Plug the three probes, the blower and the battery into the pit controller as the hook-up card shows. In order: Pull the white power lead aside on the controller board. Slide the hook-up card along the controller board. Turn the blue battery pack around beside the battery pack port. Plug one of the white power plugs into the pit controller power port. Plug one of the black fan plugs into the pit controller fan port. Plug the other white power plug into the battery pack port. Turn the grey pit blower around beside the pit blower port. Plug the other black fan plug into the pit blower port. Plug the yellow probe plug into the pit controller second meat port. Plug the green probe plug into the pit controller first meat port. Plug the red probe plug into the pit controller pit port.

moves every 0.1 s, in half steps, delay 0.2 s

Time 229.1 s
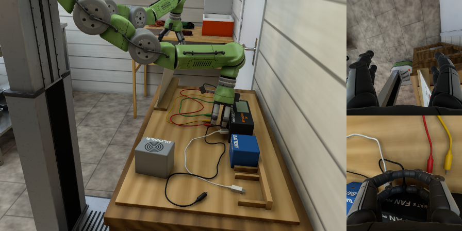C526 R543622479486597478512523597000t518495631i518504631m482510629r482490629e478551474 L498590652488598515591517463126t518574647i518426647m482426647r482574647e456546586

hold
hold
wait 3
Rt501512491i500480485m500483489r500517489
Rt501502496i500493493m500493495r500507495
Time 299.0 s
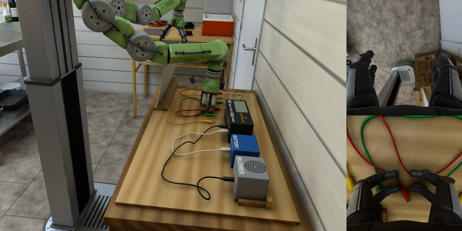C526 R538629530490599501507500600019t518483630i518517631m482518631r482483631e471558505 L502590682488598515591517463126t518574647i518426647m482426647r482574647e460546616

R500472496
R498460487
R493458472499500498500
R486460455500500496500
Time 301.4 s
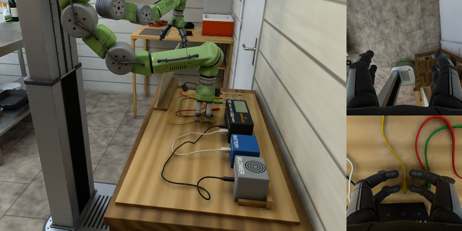C526 R532627501496600501510500599019t518483630i518517631m482518631r482483631e457566492 L502590682488598515591517463126t518574647i518426647m482426647r482574647e460546616

R499508498
hold
R497500499
hold
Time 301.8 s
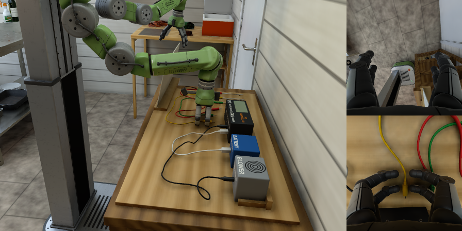C526 R532630501497600501510500599019t518483630i518517631m482517630r482483630e457567492 L502590682488598515591517463126t518574647i518426647m482426647r482574647e460546616

hold
Rt500505500i500495500m500495500r500505500
hold
Ri500495500m500495500
Rt500503500i500495500m500495500r500505500
Rt500503500i500495500m500495500r500505500
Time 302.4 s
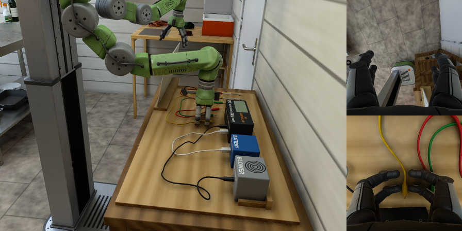C526 R532630501497600501510500599011t518487630i518514631m482514630r482486630e457567492 L502590682488598515591517463126t518574647i518426647m482426647r482574647e460546616

Rt500503500i500495500m500501500r500500501
Rt500503500i500495500m500501500r500499500
Rt500504500i500495499
Rt500504500i500495500
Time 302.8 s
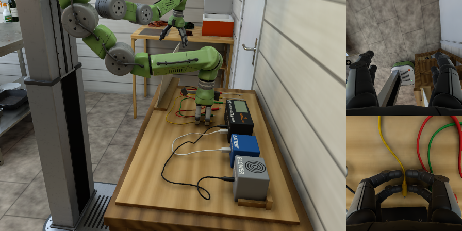C526 R532630501497600501510500599002t518490630i518508631m482513631r482488631e457567492 L502590682488598515591517463126t518574647i518426647m482426647r482574647e460546616

Rt500504500i500495500
Rt500505500i500494499
Rt500502498i500495497m500496499r500504499
Rt500508493i500487490m500488493r500512493
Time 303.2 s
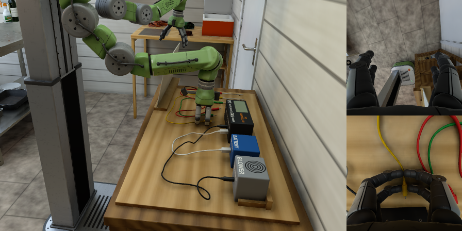C526 R532630501497600501510500599000t518492632i518506632m482513631r482487631e457567492 L502590682488598515591517463126t518574647i518426647m482426647r482574647e460546616

Rt500513490i500479484m500481488r500519488
Rt500515489i500477482m500479486r500521486
Rm500480487r500520487
R497494499i500478483
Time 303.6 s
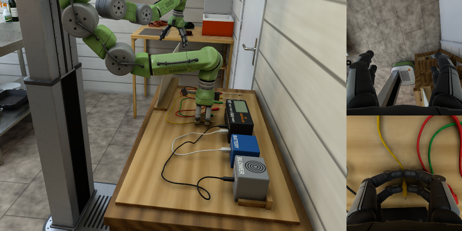C526 R532630501496600501510500599000t518493631i518505631m482511629r482490629e457567492 L502590682488598515591517463126t518574647i518426647m482426647r482574647e460546616

R499484498r500519488
R502470495498500501500
R503460487494500501500
R507458474487500505500
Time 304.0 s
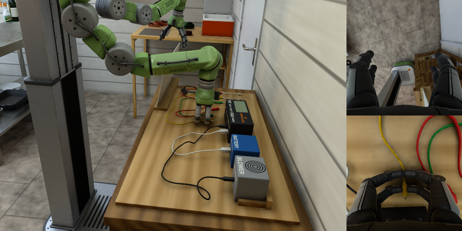C526 R532628501497600501510500599000t518493631i518505632m482511629r482490629e457566492 L502590682488598515591517463126t518574647i518426647m482426647r482574647e460546616

R511466456477498507500
R515478450473498509500
R514490457477498507500
R512502471485498505500
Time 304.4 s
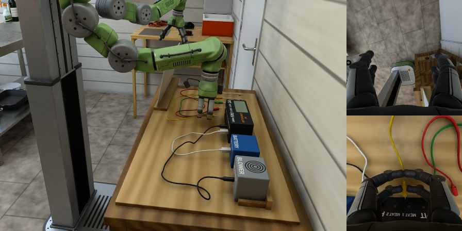C526 R534621494493599489509512599000t518493631i518505632m482511629r482490629e462562493 L502590682488598515591517463126t518574647i518426647m482426647r482574647e460546616

R511514486
R509514495
R502508499
R499500498499500498500
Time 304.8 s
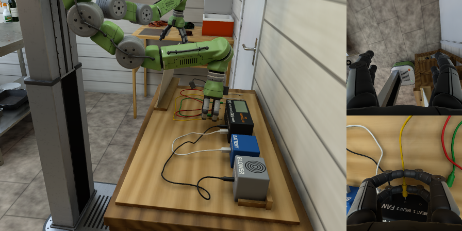C526 R537622489490597480508521598000t518493631i518505632m482511629r482490629e466560493 L502590682488598515591517463126t518574647i518426647m482426647r482574647e460546616

hold
hold
hold
R504500498499502498500
